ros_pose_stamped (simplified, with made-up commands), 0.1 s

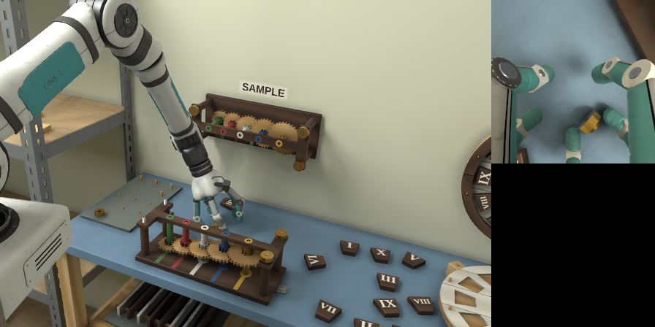R 576 -307 35, -8 -45 -89, 14 88 -45, 70, tips 0 -43 147, 41 -13 147, 25 35 147, -25 35 147, -41 -13 147. Base. Camera -422 -462 688, 90 10 -43, 14 -99 6
pose: {position: {x: 0.5763, y: -0.3068, z: 0.0355}, orientation: {x: -0.078, y: -0.969, z: 0.232, w: 0.022}}
gripper: {position: 0.0703}
thumb: {thumb_x: 0.0000, thumb_y: -0.0432, thumb_z: 0.1469}
index: {index_x: 0.0412, index_y: -0.0135, index_z: 0.1470}
middle: {middle_x: 0.0252, middle_y: 0.0354, middle_z: 0.1469}
ring: {ring_x: -0.0250, ring_y: 0.0348, ring_z: 0.1468}
little: {little_x: -0.0411, little_y: -0.0134, little_z: 0.1468}
base: {forward: 0.0000, left: 0.0000, turn_left: 0.000}

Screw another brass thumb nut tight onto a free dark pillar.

pose: {position: {x: 0.5763, y: -0.3102, z: 0.0304}, orientation: {x: -0.079, y: -0.985, z: 0.153, w: 0.017}}
thumb: {thumb_x: 0.0000, thumb_y: -0.0425, thumb_z: 0.1468}
index: {index_x: 0.0413, index_y: -0.0136, index_z: 0.1469}
middle: {middle_x: 0.0250, middle_y: 0.0352, middle_z: 0.1468}
ring: {ring_x: -0.0253, ring_y: 0.0350, ring_z: 0.1469}
little: {little_x: -0.0412, little_y: -0.0135, little_z: 0.1468}
base: {forward: -0.0001, left: 0.0001, turn_left: 0.000}
